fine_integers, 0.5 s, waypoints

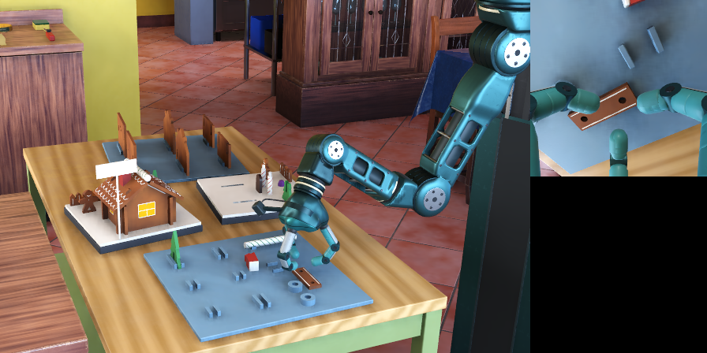R 501 -151 34, 1 -1 -100, -98 -18 0, 40, tips 0 -28 136, 24 14 136, -25 14 136. Base. Camera 1558 826 783, -65 -67 -36, -72 69 2
50068,-15124,3367,24095,-20112,157,3971,0,-2823,13612,2417,1396,13633,-2452,1416,13623,0,0,0

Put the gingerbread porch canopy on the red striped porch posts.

49979,-15150,836,24104,-20074,189,4079,0,-2901,13613,2373,1428,13663,-2416,1368,13650,-16,3,-2
